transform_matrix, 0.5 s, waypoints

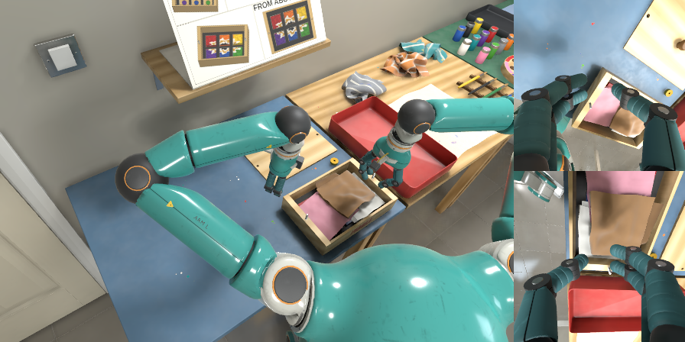R 390 -61 150, 7 4 -100, 76 64 8, 27, tips 0 -23 146, 12 21 147, -12 21 147. L 380 198 170, 17 0 -99, 85 -51 14, 30, tips 0 24 145, 12 -23 147, -12 -23 147. Base. Camera -139 320 862, 62 -8 -78, -8 -100 3
right matrix: -0.642 0.763 0.073 0.390 0.767 0.641 0.042 -0.061 -0.015 0.082 -0.996 0.150; gripper: 0.027; thumb: 0.000 -0.023 0.146; index: 0.012 0.021 0.147; middle: -0.012 0.021 0.147
left matrix: 0.499 0.851 0.166 0.380 0.863 -0.506 -0.002 0.198 0.082 0.144 -0.986 0.170; gripper: 0.030; thumb: 0.000 0.024 0.145; index: 0.012 -0.023 0.147; middle: -0.012 -0.023 0.147
base: 0.000 0.000 0.000

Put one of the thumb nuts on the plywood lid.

right gripper: 0.126; thumb: 0.000 -0.074 0.146; index: 0.012 0.073 0.147; middle: -0.012 0.073 0.147
left gripper: 0.031; thumb: 0.000 0.025 0.145; index: 0.012 -0.023 0.146
